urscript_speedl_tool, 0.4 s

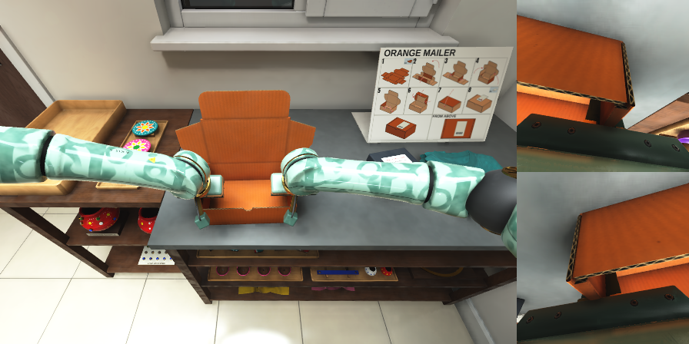R 85 510 385, -1 89 45, -100 0 -2, 10. L -140 508 376, -1 89 45, -100 0 -2, 9. Base. Head 2 48. Camera 1291, 0 74 67, 100 0 0

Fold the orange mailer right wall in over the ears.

speedl(in_tool([-0.029, -0.012, -0.025, 0.00, 0.00, 0.03]), a=5) # right
rq_move(235) # right
speedl(in_tool([-0.017, -0.011, 0.010, 0.02, -0.01, 0.02]), a=5) # left
rq_move(255) # left
set_base([0.000, 0.000, 0.000])
set_head([0.00, 0.00])
